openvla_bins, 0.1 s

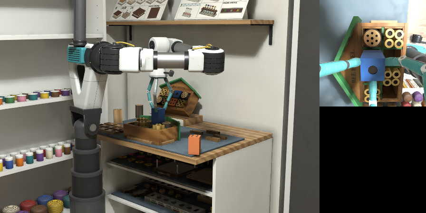R -9 9 2094, -1 99 16, -96 4 -29, 44, tips 0 -30 199, 26 15 200, -21 13 199. Base. Camera 1370, 0 -98 -18

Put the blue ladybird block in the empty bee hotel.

128 130 128 128 128 128 43 128 128 128 128 128 128 128 128 128 128 128 128
